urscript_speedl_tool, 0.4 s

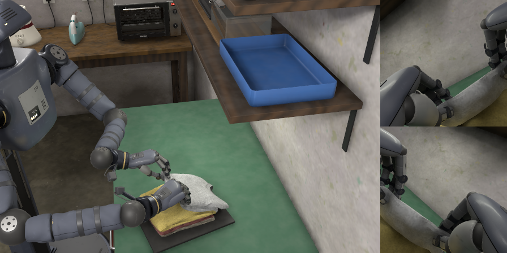R -51 906 934, 37 80 48, 61 -60 52, 2, tips 16 34 126, 17 52 126, 2 51 126, -12 48 122, -28 49 109. L -106 906 1036, 60 80 3, -77 60 -21, 3, tips 16 -38 125, 24 -56 127, 3 -55 127, -13 -48 121, -28 -49 109. Base. Camera 1856, -1 56 83, 100 2 0

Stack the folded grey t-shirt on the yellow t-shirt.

speedl(in_tool([0.008, -0.033, -0.001, 0.04, 0.00, 0.00]), a=5) # right
rq_move(255) # right
set_thumb([0.000, 0.000, 0.000]) # right
set_index([0.000, 0.000, 0.000]) # right
set_middle([0.000, 0.000, 0.000]) # right
set_ring([0.000, 0.000, 0.000]) # right
set_little([0.000, 0.000, 0.000]) # right
speedl(in_tool([0.005, 0.036, -0.002, -0.03, 0.01, -0.01]), a=5) # left
rq_move(255) # left
set_thumb([0.000, 0.000, 0.000]) # left
set_index([0.000, 0.000, 0.000]) # left
set_middle([0.000, 0.000, 0.000]) # left
set_ring([0.000, 0.000, 0.000]) # left
set_little([0.000, 0.000, 0.000]) # left
set_base([0.000, 0.000, 0.000])
